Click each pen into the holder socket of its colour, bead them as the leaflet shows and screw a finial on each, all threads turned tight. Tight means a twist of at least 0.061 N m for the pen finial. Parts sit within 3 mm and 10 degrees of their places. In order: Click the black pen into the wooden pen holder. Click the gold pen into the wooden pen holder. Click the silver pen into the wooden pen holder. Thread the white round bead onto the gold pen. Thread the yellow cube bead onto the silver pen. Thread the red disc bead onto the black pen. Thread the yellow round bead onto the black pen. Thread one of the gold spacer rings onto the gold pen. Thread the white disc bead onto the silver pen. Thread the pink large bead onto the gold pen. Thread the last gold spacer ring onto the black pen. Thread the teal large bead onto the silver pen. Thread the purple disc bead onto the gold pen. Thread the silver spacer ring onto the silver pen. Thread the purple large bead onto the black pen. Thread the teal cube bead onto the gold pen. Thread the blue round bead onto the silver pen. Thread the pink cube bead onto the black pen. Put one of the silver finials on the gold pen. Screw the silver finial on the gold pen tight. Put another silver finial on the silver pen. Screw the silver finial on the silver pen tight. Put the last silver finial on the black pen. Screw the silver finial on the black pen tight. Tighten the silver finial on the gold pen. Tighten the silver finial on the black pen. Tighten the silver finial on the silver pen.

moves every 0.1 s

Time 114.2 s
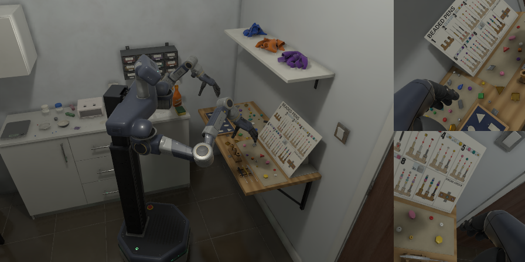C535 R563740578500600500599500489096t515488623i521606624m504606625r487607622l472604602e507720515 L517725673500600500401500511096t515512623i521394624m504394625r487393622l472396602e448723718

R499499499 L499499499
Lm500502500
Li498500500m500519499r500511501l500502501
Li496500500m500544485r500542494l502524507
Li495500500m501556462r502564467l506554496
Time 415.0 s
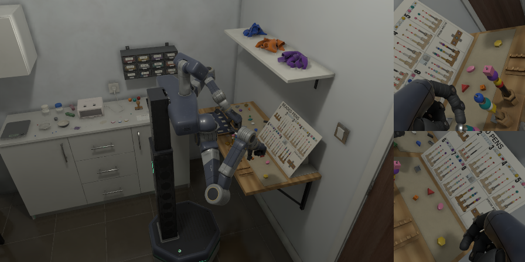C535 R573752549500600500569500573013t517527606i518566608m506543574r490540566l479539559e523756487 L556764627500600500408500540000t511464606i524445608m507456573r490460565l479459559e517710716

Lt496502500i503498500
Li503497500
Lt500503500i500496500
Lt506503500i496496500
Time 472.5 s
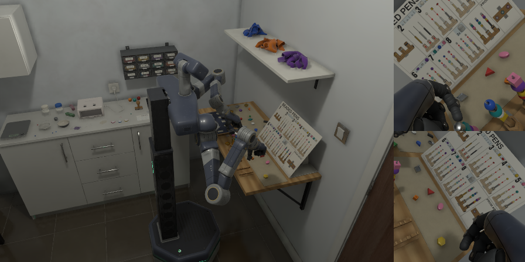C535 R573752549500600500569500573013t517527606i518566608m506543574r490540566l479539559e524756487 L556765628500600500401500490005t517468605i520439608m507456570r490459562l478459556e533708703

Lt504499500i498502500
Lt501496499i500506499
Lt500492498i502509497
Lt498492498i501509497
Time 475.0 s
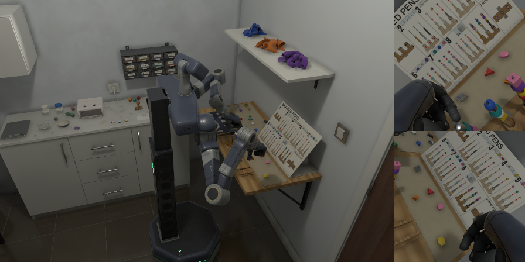C535 R573752549500600500569500573013t517527606i518566608m506543574r490540566l479539559e524756487 L556765628500600500401500490007t517469606i518437608m506456574r490459564l479461558e533708703

Lt500495500
Li500505500
Lt500502500
Lt501496497i501507496m500500498r500500498l500500499
Lt502489493i503512492m500500497r500500497l500500497
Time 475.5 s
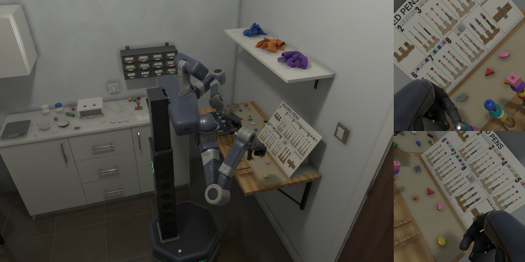C535 R573752549500600500569500573013t517527606i518566608m506543574r490540566l479539559e524756487 L556765628500600500401500490002t517466606i518442608m506456574r490460566l479461560e533708703

Lt502483490i503516489m500500497
Lm500500497r500500497l501500497
Lt501483491i501516490m500500497r500500497l501499498
Lm500500497l501499498
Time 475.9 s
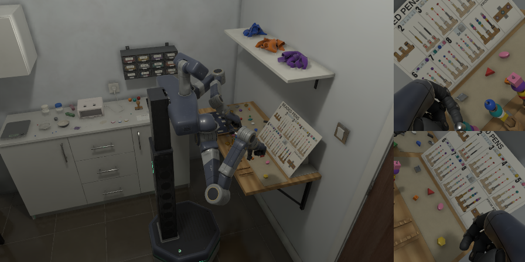C535 R573752549500600500569500573013t517527606i518566608m506543574r490540566l479539559e524756487 L556765628500600500401500490001t518465606i520443608m506456570r490460562l479461556e533708703

Lm500500497r500500497l500500498
Lm500500497l500500498
hold
Lm500500497r500499497l500499498
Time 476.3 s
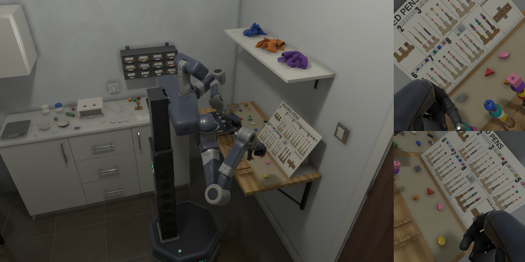C535 R573752549500600500569500573013t517527606i518566608m506543574r490540566l479539559e524756487 L556765627500600500400500490000t517465606i518443608m506456566r490460559l479460553e533708703

hold
hold
Lm500499498r499499499l500499499
hold
hold
Lr500499499
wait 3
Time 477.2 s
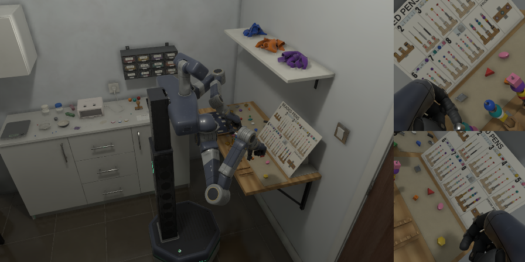C535 R573752549500600500569500573013t517527606i518566608m506543574r490540566l479539559e524756487 L556765627500600500401500490001t517465606i518443608m506455563r490458556l478458551e533708703

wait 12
L499500501500502500500
L499500501500503500500
L499500501500504500500
L499500501500504500500
